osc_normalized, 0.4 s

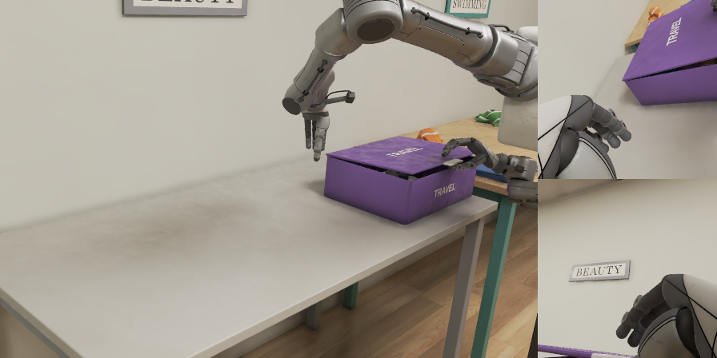R 369 -165 175, 56 74 -38, 57 -1 82, 27, tips 15 29 134, 25 72 135, 7 72 136, -11 72 131. L 487 342 252, -4 -4 -100, -65 76 0, 85, tips 10 0 134, 25 -101 136, 6 -102 135, -11 -102 132. Base. Camera -479 1556 667, 65 -69 -31, -71 -70 7

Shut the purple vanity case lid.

[-0.002, -0.003, -0.106, -0.001, -0.044, -0.002, 0.47, 0.000, -0.006, 0.004, 0.000, 0.008, 0.000, 0.000, 0.000, 0.000, 0.000, 0.000, 0.000, 0.000, 0.000, 0.000, 0.000, 0.000, 0.000, -0.65, 0.000, 0.000, 0.000, 0.000, 0.000, 0.000, 0.000, 0.000, 0.000, 0.000, 0.000, 0.000, 0.000, 0.000, 0.000]
